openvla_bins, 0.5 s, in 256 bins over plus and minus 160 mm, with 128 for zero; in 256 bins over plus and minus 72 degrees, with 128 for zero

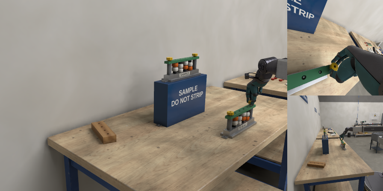R 538 29 1399, -1 96 27, 1 -27 96, 20, tips 15 31 121, 24 65 123, 5 67 123, -8 28 67, -17 30 58. Base. Camera 526, 0 -96 -27

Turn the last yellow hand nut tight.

128 128 130 129 219 154 14 127 124 131 129 131 129 128 130 130 127 129 127 128 129 127 128 128 128
